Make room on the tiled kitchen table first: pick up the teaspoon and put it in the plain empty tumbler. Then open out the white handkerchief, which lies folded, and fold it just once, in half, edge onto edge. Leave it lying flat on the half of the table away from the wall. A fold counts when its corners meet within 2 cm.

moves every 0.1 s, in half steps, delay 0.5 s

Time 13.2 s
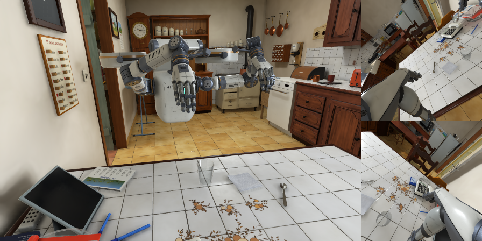C518 R508543413500600501512501401096t515488623i521606624m504606625r487607622l472604602e446520464 L591538477500600499488501599096t515512623i521394624m504394625r487393622l472396602e605539544

hold
Lm500502500
Li498500500m500519499r500511501l500502501
Li496500500m500544485r500542494l502524507
Li495500500m501554462r502563467l506554496
Lm502539457r503549448l507560468
Li498500500m502516471l505536455
Lm501503489l501509466
Lm500501494l500499485
Lm500500495r500499495
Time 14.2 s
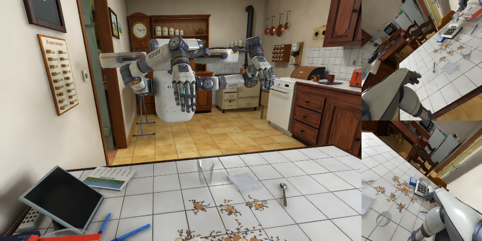C518 R508543413500600501512501401096t515488623i521606624m504606625r487607622l472604602e446520464 L591538477500600499488501599085t515512623i518395624m504430616r487425619l473413608e605539544

Ll500500497
hold
hold
hold
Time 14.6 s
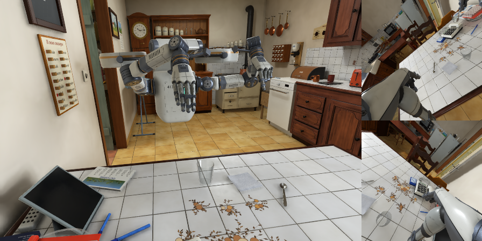C518 R508543413500600501512501401096t515488623i521606624m504606625r487607622l472604602e446520464 L591538477500600499488501599072t515512623i515395624m506456579r490461571l479462563e605539544

hold
hold
hold
hold
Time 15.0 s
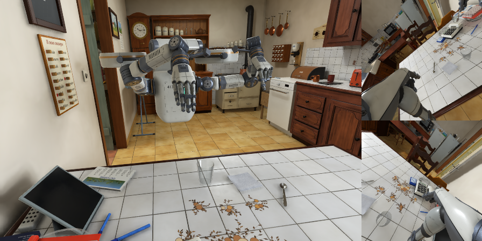C518 R508543413500600501512501401096t515488623i521606624m504606625r487607622l472604602e446520464 L591538477500600499488501599072t515512623i515394624m506456574r490460566l478461559e605539544

R486506502500500490500 L500522482500496500500t500496501i500504501e500510498
R470512504500502480500 L500548464500492500500t500488502i500511502
R454520504502504472500 L498570448500488502500t500487501i500514501
R446524506502504468500 L498584438498484502500t500489498i500513495e500568452
R444524508502504464500 L500588432496480502500t500491493i500511489e498576448
R444524510502504464500 L493596414496478500500t500489486i501512483e494566436
R444524508502502464500 L491600404498474500500t501489485i501510488
R442526508502502464500 L497590414496472502500t501488489i501510494
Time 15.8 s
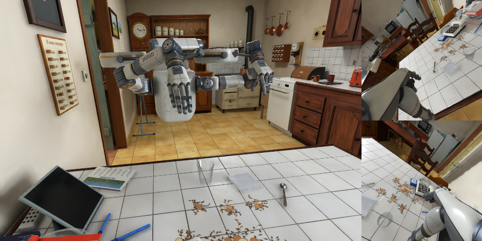C518 R502545414513599501511499401096t515488623i521606624m504606625r487607622l472604602e435524464 L591547470499600500482500598055t515502625i515406626m506456574r490460566l478461559e606541544

R442526508502504466500 L504580420496468502500t501488495i501509499e476562436
R446526508502504466500 L506578420496466502500i501505500e468562432
R446528508502504464500 L505574418496462504500t500498500i500504500
R444526510502502464500 L508570420496460504500t500501500
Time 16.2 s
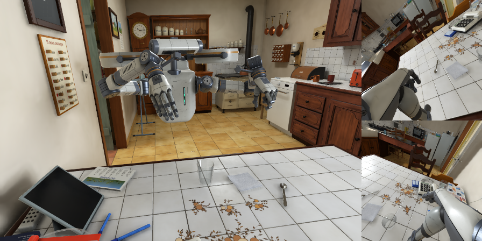C518 R491550416540592501508498400096t515488623i521606624m504606625r487607622l472604602e414536469 L591566455498600498467501594032t516487612i516423609m506456574r490460566l478461559e604554533

R444528510502502464500 L510568420496460504500t500501500i500502500
R446528508502504464500 L510566422496462502500t500497500
R446528508502504464500 L510566422496460502500t500499499i500502499
R446526508500502464500 L510564422496460504500t500495498i501506498m500500498r500500498l501499499
